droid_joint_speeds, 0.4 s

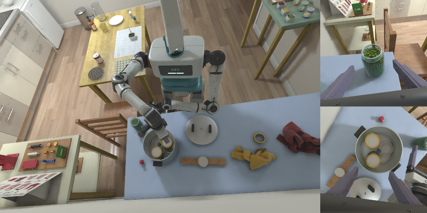R joints 114 8 -100 61 -65 97 103, 529 -43 297, -1 0 -100, -78 -62 1, 86. L joints 45 1 -72 102 -146 58 14, 375 -254 114, 25 -77 -59, -95 -31 0, 108. Torso joints 366. Base. Camera 784 147 1161, -44 -23 -87, -15 97 -19

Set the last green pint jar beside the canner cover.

[0.00, 0.00, 0.00, 0.00, 0.00, 0.00, 0.00, 0.33, -0.01, -0.11, -0.04, -0.21, -0.02, -0.11, -0.05, 0.16, 0.000, 0.000, 0.000, 0.000]
